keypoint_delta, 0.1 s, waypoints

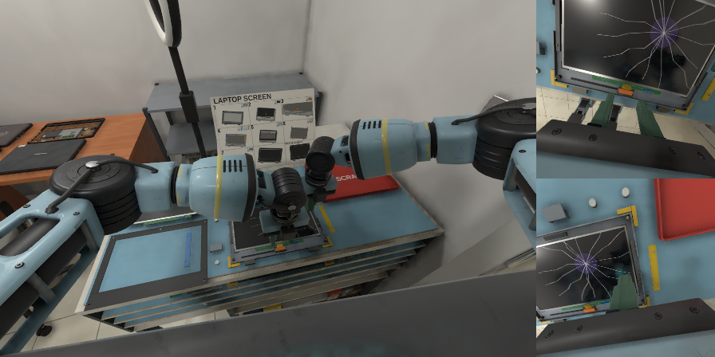R 131 516 390, -1 100 0, 97 0 22, 0. L 36 516 276, -1 100 1, 97 1 22, 40. Base. Head -8 45. Camera 588, 0 71 71, 100 0 0

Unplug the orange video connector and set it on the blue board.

R498500499501499501501499501 L499500500498500499498500499 B500501500 E499500
